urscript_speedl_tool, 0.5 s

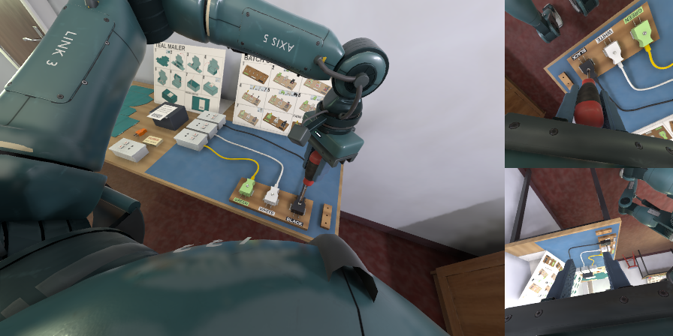R 497 236 176, -61 75 26, -39 1 -92, 44. L 139 291 251, -1 100 0, -35 0 94, 32. Base. Head 23 49. Camera 482, 0 75 66, 100 0 0

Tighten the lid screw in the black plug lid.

speedl(in_tool([0.000, 0.000, 0.000, 0.00, 0.00, 0.00]), a=5) # right
rq_move(152) # right
speedl(in_tool([-0.002, -0.004, -0.001, 0.02, 0.01, -2.09]), a=5) # left
rq_move(254) # left
set_base([0.000, 0.000, 0.000])
set_head([0.00, 0.00])
